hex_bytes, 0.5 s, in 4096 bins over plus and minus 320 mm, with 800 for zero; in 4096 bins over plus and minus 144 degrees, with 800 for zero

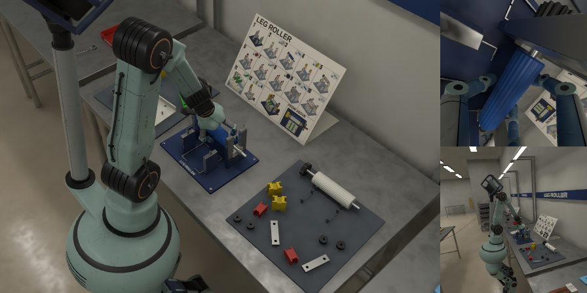R 1 1134 1064, 29 92 26, 70 -39 60, 65, tips 0 -42 146, 32 19 146, -37 21 146. Base. Camera 2076, 0 75 66, 100 0 0

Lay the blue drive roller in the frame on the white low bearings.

7F68346AC8037F980589A8008078007FC7FF7FF8057FA7FF800800800
